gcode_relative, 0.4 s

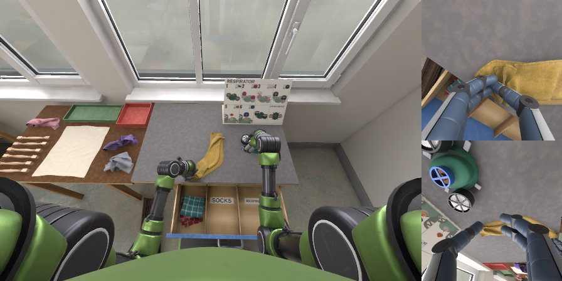R 529 -195 892, 25 27 -93, -92 37 -14, 29, tips 0 -24 145, 12 22 147, -12 23 147. L 393 112 777, 4 -4 -100, 58 -81 5, 0, tips 0 6 144, 12 1 144, -12 -3 146. Base. Head 0 57. Camera 101 0 1601, 54 0 -84, 0 -100 0

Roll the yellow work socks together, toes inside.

T1 G91 G1 X0.0 Y0.0 Z0.0 A0.0 B0.0 C0.0 S29.7
T2 G91 G1 X0.2 Y-1.0 Z6.1 A1.6 B1.1 C0.0 S0.0
